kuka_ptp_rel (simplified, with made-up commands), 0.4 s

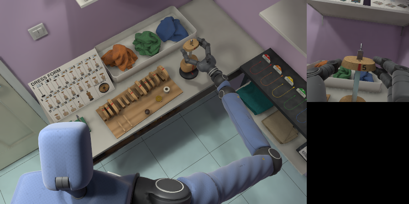R joints 39 45 -60 78 10 23 145, 1005 -244 272, 73 68 7, 67 -74 7, 84, tips 0 -56 177, 15 53 178, -15 48 178. Torso joints 912. Base. Camera -58 -271 1668, 44 12 -89, 16 -99 -5

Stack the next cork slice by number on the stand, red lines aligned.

PTP_REL {A1 -2.06, A2 -4.60, A3 -0.94, A4 -9.01, A5 2.55, A6 6.16, A7 -1.71}
GRIP(69.0)
